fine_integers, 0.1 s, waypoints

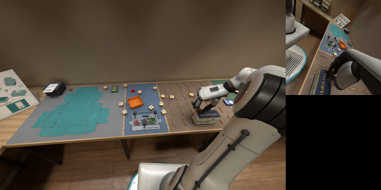R 470 -207 879, -1 1 -100, 17 99 0, 14, tips 21 47 176, 34 82 179, 8 83 178, -14 61 79, -31 60 72. Base. Camera 23 158 1433, 72 3 -69, 3 -100 0
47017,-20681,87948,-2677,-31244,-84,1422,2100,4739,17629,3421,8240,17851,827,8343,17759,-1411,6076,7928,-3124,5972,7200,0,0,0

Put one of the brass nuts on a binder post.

47025,-20692,87936,-11989,-29021,73,0,2300,6239,17229,3221,7340,17551,883,7765,17505,-1421,6050,7952,-3033,5892,7276,2,68,0
